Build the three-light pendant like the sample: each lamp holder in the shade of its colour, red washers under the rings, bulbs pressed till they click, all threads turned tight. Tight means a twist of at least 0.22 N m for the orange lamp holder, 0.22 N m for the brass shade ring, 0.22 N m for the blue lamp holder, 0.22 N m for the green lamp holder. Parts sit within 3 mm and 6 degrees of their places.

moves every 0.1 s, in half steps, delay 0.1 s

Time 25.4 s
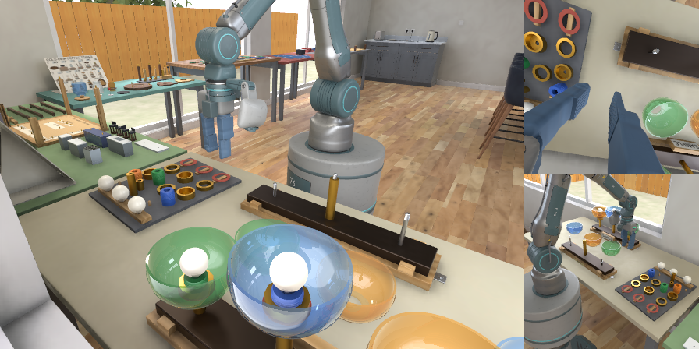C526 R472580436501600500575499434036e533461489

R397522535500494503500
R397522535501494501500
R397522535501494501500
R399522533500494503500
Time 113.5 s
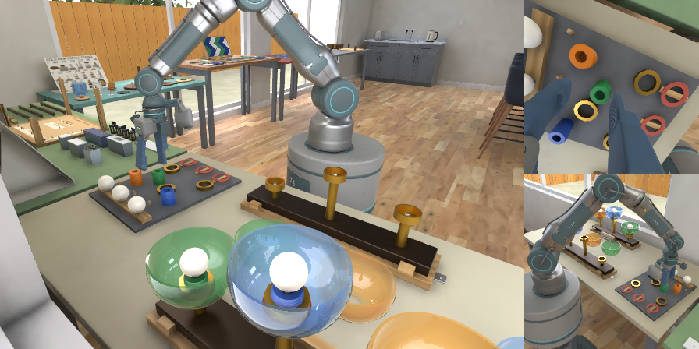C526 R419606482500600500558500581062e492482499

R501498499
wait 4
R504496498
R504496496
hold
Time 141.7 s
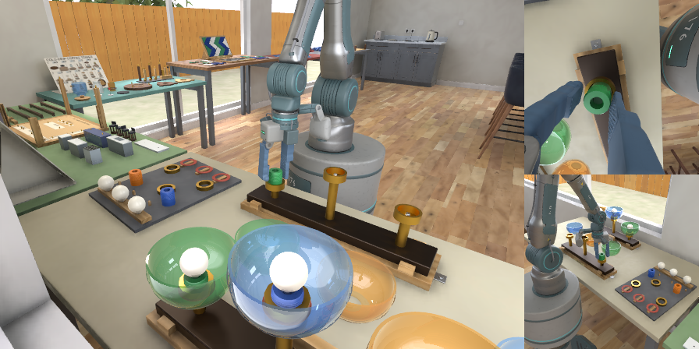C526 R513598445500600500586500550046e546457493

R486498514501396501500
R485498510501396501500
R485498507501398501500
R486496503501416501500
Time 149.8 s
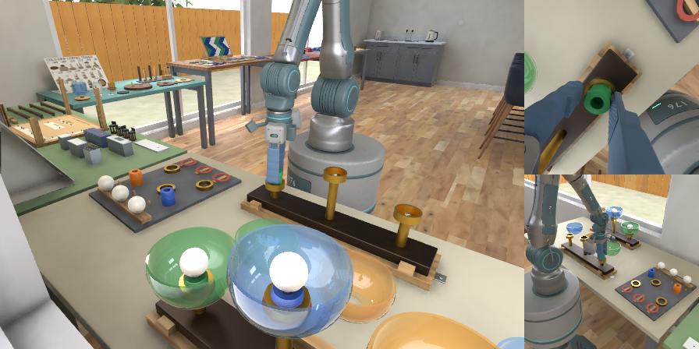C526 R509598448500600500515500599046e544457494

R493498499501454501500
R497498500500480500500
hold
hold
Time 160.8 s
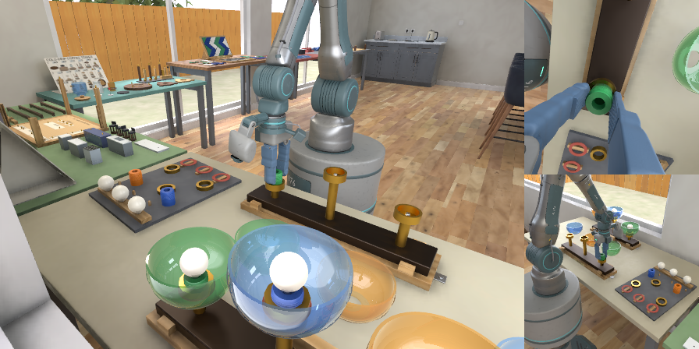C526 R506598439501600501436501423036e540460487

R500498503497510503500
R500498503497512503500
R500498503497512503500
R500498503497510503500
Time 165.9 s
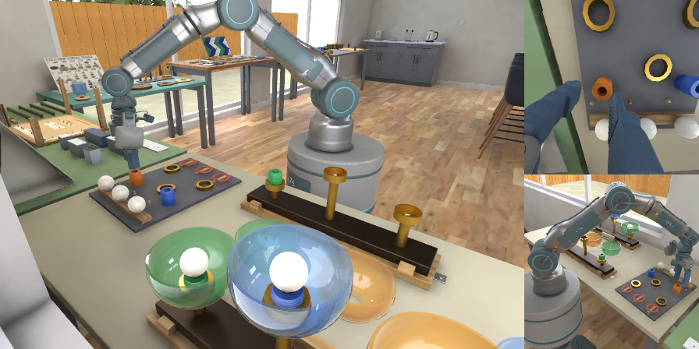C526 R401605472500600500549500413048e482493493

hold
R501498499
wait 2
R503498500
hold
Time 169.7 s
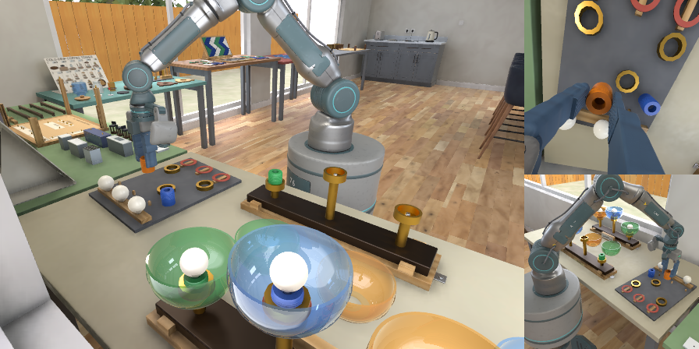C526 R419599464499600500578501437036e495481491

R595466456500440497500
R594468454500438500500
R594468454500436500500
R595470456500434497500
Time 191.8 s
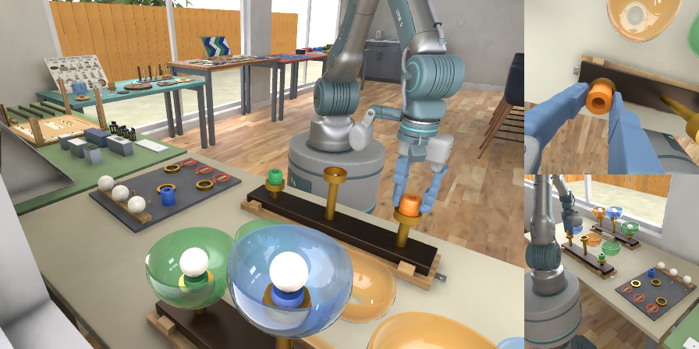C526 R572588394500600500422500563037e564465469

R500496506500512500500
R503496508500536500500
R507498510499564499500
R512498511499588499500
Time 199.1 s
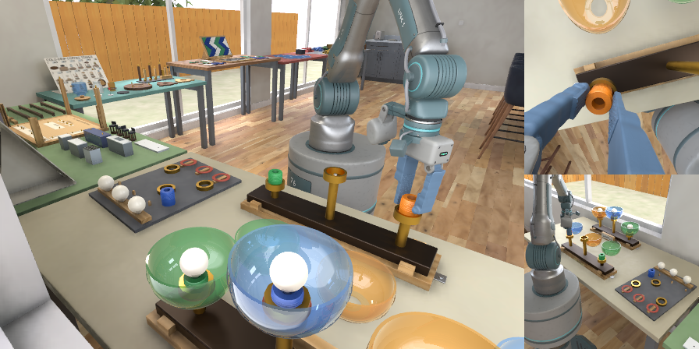C526 R574588395500600500464500593036e565464470

R509498505500552500500
R514498505499582499500
R517498502499602499500
R517498500499610499500
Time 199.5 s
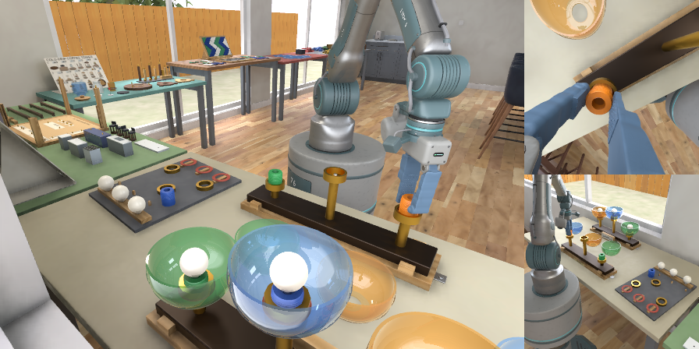C526 R575588396499600500501500600036e566464470

R517498497499610499500
R515498493499612499500
R511498491499606499500
R507498493499580499500
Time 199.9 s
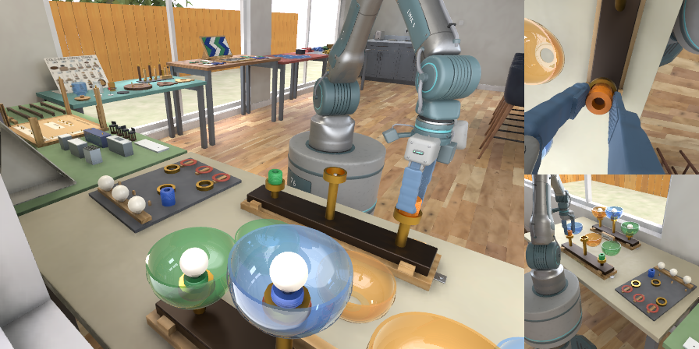C526 R579588394499600501575500566036e567465469

R504498496499552499500
R503498497497540500500
R503498497497538500500
R503498497499538499500
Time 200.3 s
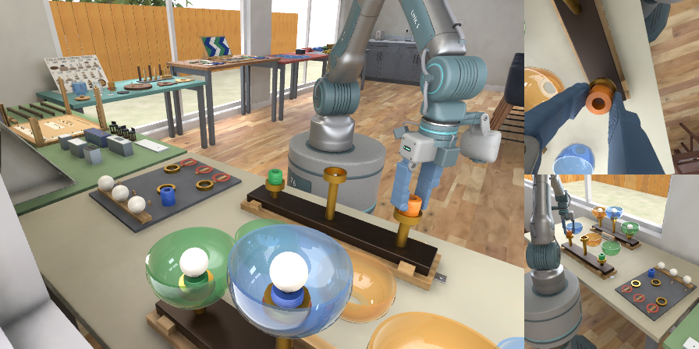C526 R580588392500600501597500525036e568466467

R501498496499542499500
R500498492499568499500
R497498489499596499500
R493498487499608499500
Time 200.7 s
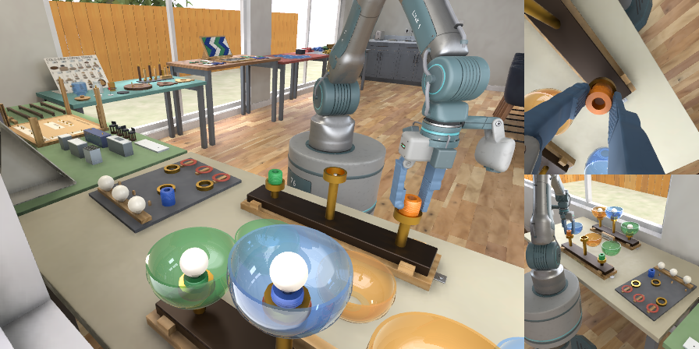C526 R580588390500600501599500487036e568466466

R491498489499610499500
R487498490497612500500
R484498493497612500500
R483498498497612500500
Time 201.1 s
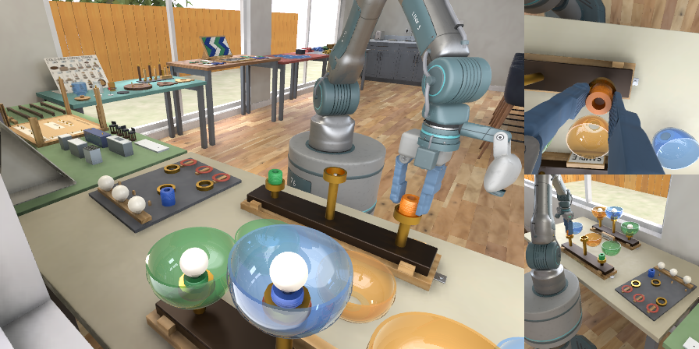C526 R578588387500600501557501418036e567468464

R482498502497612500500
R482498505497612500500
R483498509497610500500
R483498512497610500500
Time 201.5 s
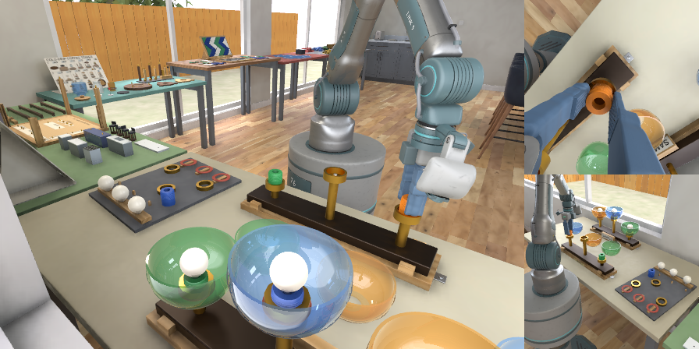C526 R574588387500600501476501403036e566468463

R486498514497608500500
R489498514499590501500
R493498513499568501500
R496498510499538501500
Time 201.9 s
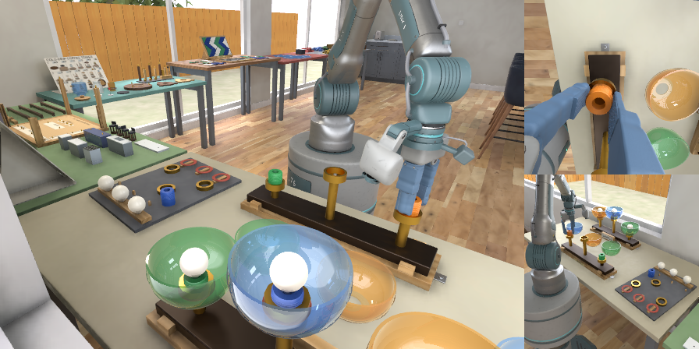C526 R572588389500600500415500448036e564467465

hold
hold
R499498504499498501510
hold
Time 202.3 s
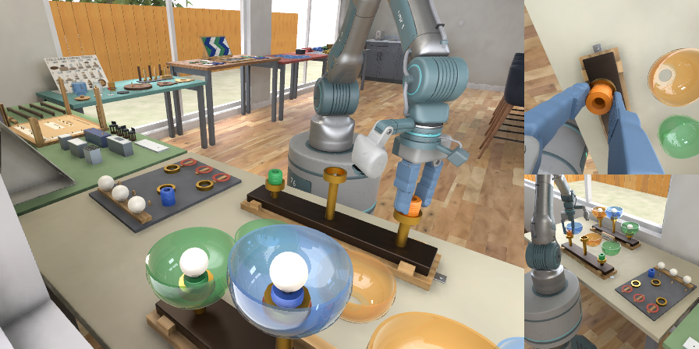C526 R571588389500600500407500463036e564466466

hold
hold
R501498501500500500500
R500498500
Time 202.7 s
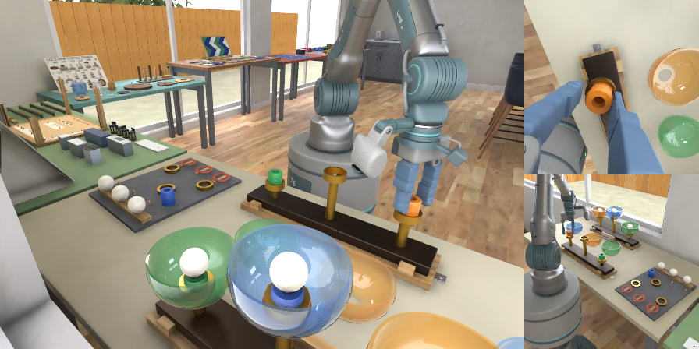C526 R571588390500600500407500463046e564466466

R497498500500496500500
R500496497500476500500
R503496494500452500500
R508498491499424501500
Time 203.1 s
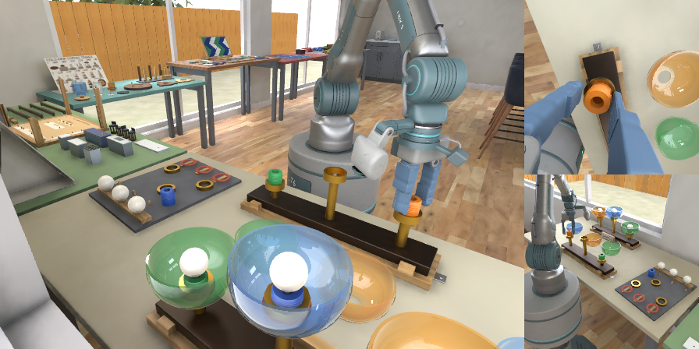C526 R571588389500600500410500456046e564467465

R513498490499404501500
R517496491500396500500
R518496495500394500500
R520498500499394501500
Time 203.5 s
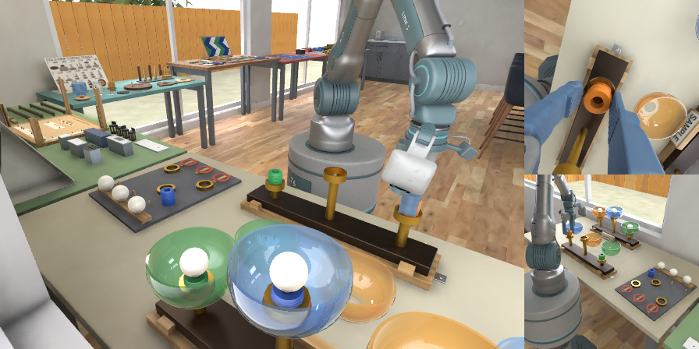C526 R573588386500600500457500410046e565468463

R520498502499396501500
R519498507500396500500
R519498510500394500500
R517498514500394500500
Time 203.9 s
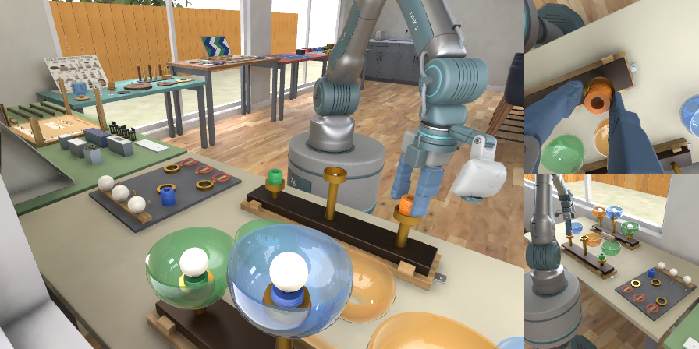C526 R577588386500600500535500406046e567468463

R514496517500396500500
R510496518500396500500
R509498520500396500500
R505498521500394500500
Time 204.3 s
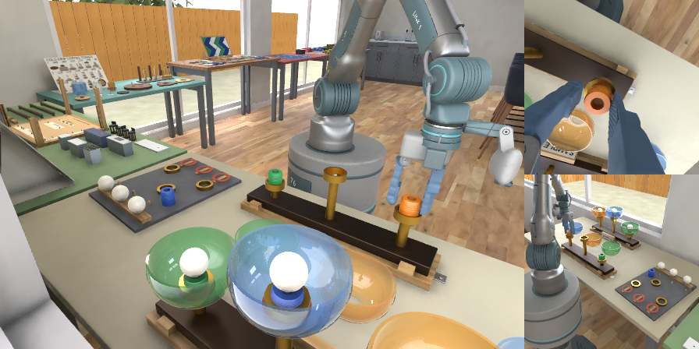C526 R580588389500600500591500459046e568467465

R500496520500394500500
R496498521500396503500
R493498521500396503500
R490496519501394501500
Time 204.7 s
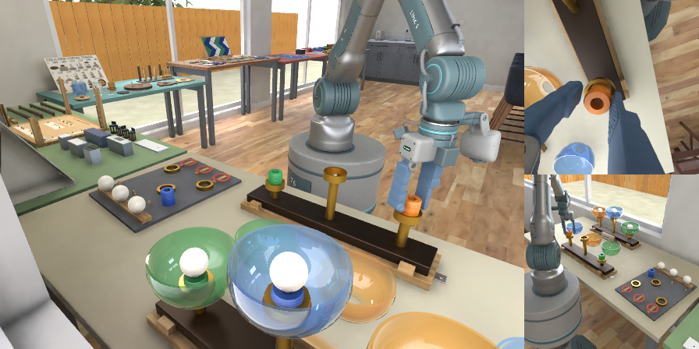C526 R580588393500600500593500537046e568465468

R486498514500394500500
R485498510500396500500
R483498509501396501500
R482498507500394503500
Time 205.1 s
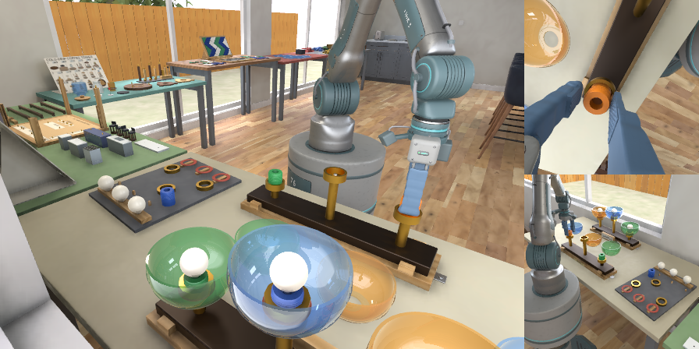C526 R577588396500600499538500592046e566464470

R482498502499394501500
R483496498500394500500
R483496495501398501500
R489498492500416503500
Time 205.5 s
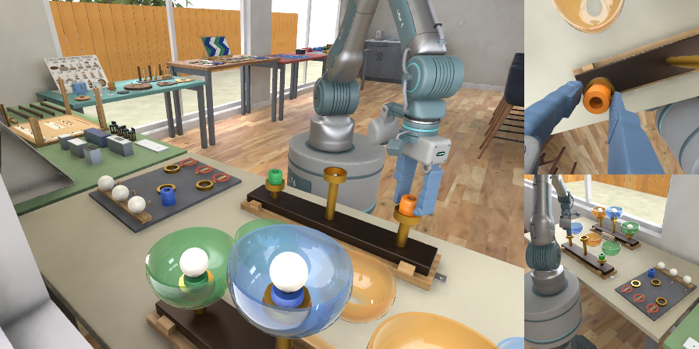C526 R573588396501600500460500592046e565464470

R496498493499438501500
R500498497499466501500
R500498500499488501500
hold
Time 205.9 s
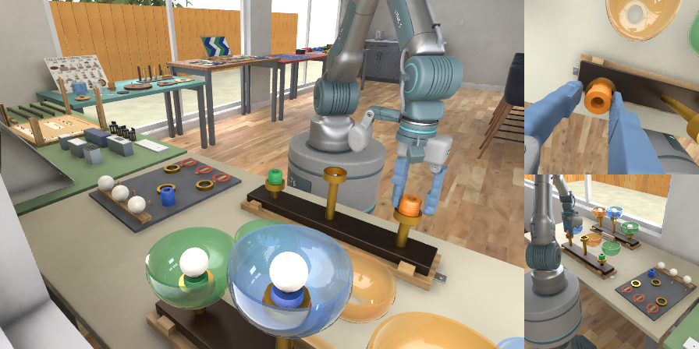C526 R572588394500600500422500562046e564465469

hold
R500496503500502500481
hold
hold
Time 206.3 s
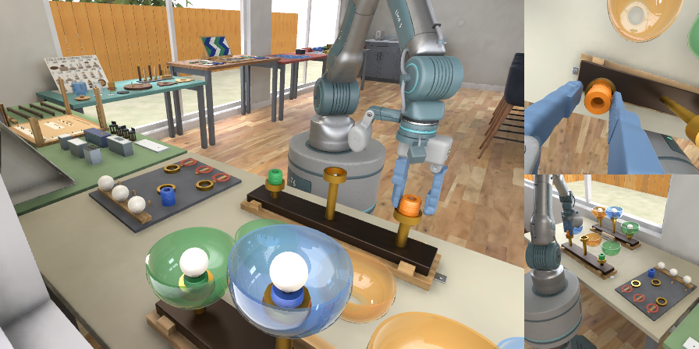C526 R571588394500600500422500562045e564465469

hold
hold
hold
R500498506500504500500
R502498507500524500500
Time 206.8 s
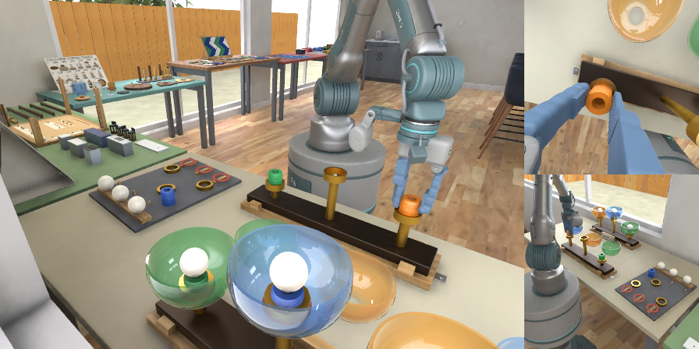C526 R572588394500600500422500562036e564465469

R506498508499550499500
R509498511499576499500
R514498511499596499500
R516498510499606499500
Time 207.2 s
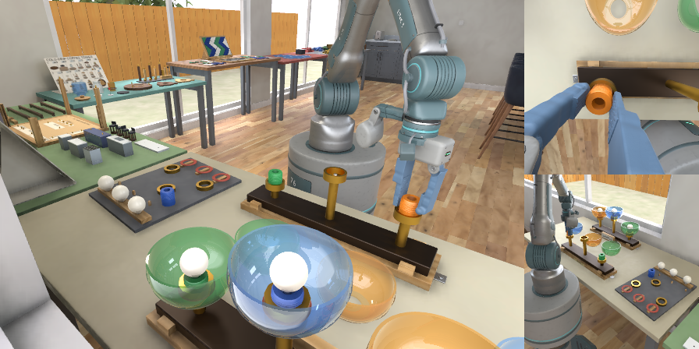C526 R573588395499600500448500585036e565464469

R517498505499608499500
R517498502499606499500
R517498500499606499500
R515498495499606499500
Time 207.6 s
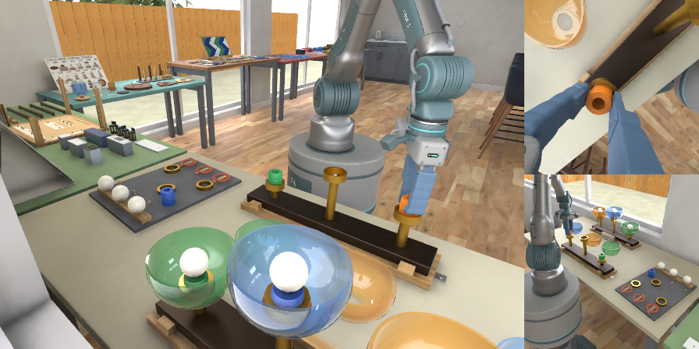C526 R576588396499600501525500597036e566465469

R513498493497606497500
R511498491497606497500
R508498489497606500500
R504498487499606499500
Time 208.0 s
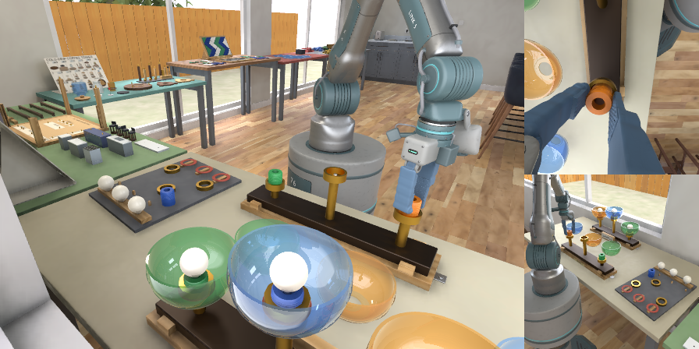C526 R579589393500600501587500549036e567465468

R501498487499602499500
R500498492497576500500
R498498496497550500500
R500498497497538500500
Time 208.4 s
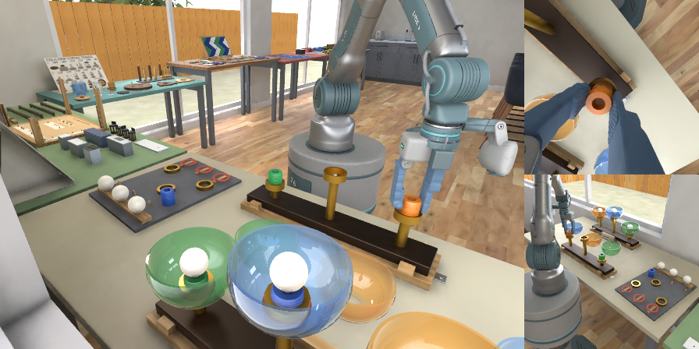C526 R580589390500600501598500481036e568467466

R499498499499536499500
R497498497499536499500
R497498497499540499500
R494498494499564499500
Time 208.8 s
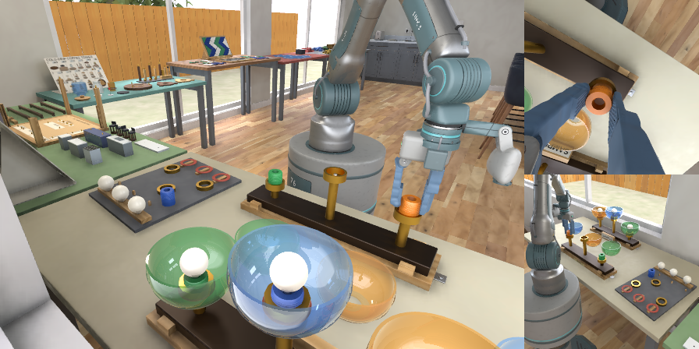C526 R579589389500600501589501454036e568467465

R490498493499588499500
R489498495499584499500
R491498497499564499500
R494498500497542500500
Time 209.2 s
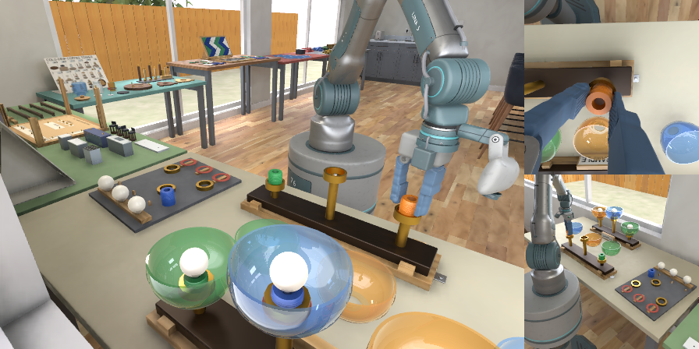C526 R578589387500600501551501414036e567468463

R496498502497528500500
R496496502497522500500
R497496503497518500500
R497496503497516500500
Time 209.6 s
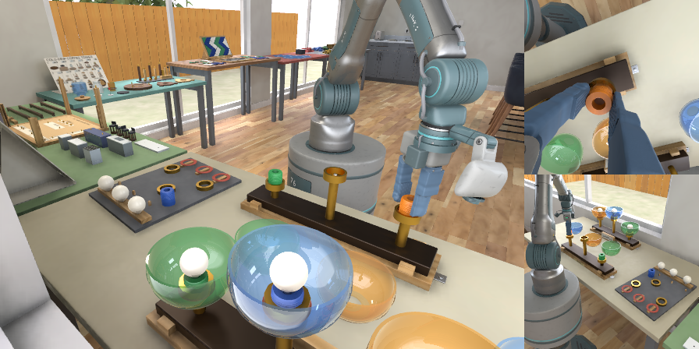C526 R577589387500600501527501404036e567468463

R497496503497514500500
R497496503497514500500
R497496503497512500500
R497496503497510500500
